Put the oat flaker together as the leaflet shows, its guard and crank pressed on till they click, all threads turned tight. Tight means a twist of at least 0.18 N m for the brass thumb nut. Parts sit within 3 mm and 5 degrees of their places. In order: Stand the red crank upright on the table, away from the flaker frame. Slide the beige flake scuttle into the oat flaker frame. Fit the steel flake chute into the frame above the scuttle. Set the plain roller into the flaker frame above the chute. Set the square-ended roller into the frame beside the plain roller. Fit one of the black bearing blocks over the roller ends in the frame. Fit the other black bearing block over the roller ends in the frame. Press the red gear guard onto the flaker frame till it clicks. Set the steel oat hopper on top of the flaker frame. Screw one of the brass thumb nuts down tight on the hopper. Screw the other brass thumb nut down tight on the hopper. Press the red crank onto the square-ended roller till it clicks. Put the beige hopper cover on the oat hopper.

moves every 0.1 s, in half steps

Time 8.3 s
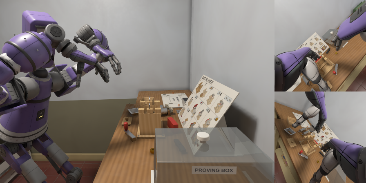C514 R450530423510599493593493537096t515488623i521606624m504606625r487607622e383520366 L460524457499600500406500534096t515512623i521394624m504394625r487393622e446502537

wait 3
Ri501500500r500492501
Ri502500500m501500500r500462496
Ri502500500m502500500r502438471
Rm502500500r502449450
Rr503476456
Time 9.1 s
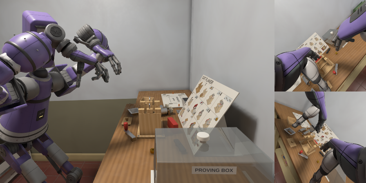C514 R450530423510599493593493537096t515488623i523606624m506606625r489544592e383520366 L460524457499600500406500534096t515512623i521394624m504394625r487393622e446502537

Rr501496475
hold
Rr500501496
R508512504t500505501i500491501m500494500 L505500514499502498500
R519534513498498501500t500511501i500486501m500489500r500500499 L515502538498508497500
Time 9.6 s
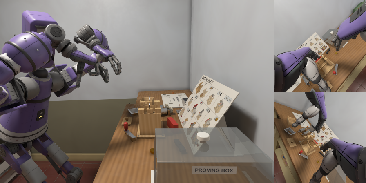C514 R451530424510599493593493537096t515489623i523602625m506605625r490540566e383520366 L461524458500600499406500535096t515512623i521394624m504394625r487393622e446503538

R534562525498496501500t500512501i501487500m500488500 L529504565498514494500
R547582533498496501500t500513500i501489500m500488500 L538506588497518492500
R554596535497494502500t500512500i500488500m500488500 L543506604497520492500
R555598537497494502500t500513500i500488500m500488500e539540521 L544506608497520492500e463552607
R555600537498494501500t500512500i500489500m500488500e540540526 L545506610496520491500e452550602
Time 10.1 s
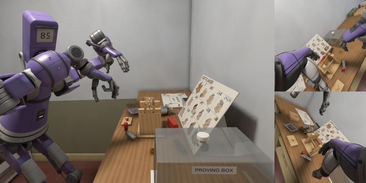C514 R463552432508599491591496541058t515510624i524580625m506584625r490540566e393529370 L471526481506600496413507549096t515512623i521394624m504394625r487393622e441515562

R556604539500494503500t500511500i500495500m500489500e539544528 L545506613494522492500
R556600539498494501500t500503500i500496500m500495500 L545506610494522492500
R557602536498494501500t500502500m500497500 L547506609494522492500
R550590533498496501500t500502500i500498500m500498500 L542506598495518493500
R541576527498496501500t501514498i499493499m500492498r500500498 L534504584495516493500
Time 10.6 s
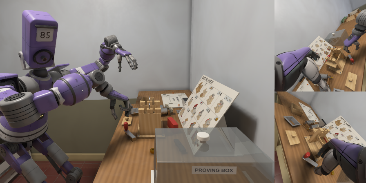C514 R477578441506599490589499546040t515519624i524573625m506574625r490540566e403541380 L483527510512599488425517564096t515512623i521394624m504394625r487393622e427527582

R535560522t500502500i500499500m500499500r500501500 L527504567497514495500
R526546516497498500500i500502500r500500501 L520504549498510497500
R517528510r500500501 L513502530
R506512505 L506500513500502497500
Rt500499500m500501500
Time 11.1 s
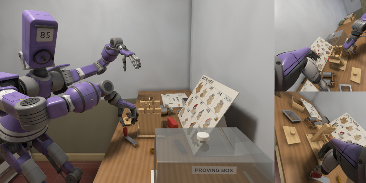C514 R483589445506599489588500547037t515521624i524573625m506573625r490540566e407547385 L488528521515598485431521569096t515512623i521394624m504394625r487393622e422530586

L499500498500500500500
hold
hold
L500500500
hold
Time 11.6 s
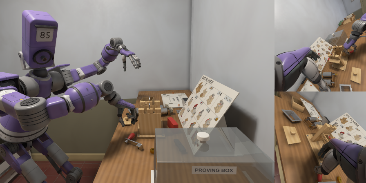C514 R483589445506599489588500547037t515521624i524573625m506573625r490540566e407547385 L488528521515598485431521569096t515512623i521394624m504394625r487393622e422530586

hold
hold
hold
R492492481500490500500
R484484460500480500500
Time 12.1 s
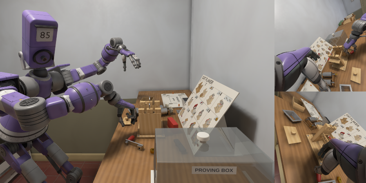C514 R483588444506599489587500550037t515521624i524573625m506573625r490540566e406547384 L488528521515598485431521569096t515512623i521394624m504394625r487393622e422530586

R480480436500472500500e461490452
R484480421500466500500e458488451
R505482421501466502500
R533486433503470500500
R548504457500478500500
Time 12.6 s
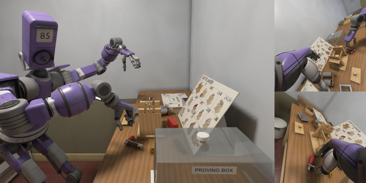C514 R483583426509599492570500572037t515521624i524573625m506573625r490540566e399545376 L488527521515598485431521569096t515512623i521394624m504394625r487393622e423531586

R548518481499484498500
R537524496
R522526504498496501500
R509516506
hold
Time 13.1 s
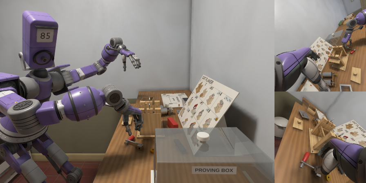C514 R491589424509599492564500577037t515521624i524573625m506573625r490540566e405548382 L488528521515598485431521569096t515512623i521394624m504394625r487393622e423531586

R500500500
hold
R500498500500502500500
R500490503500514497500
R497480507498528497500
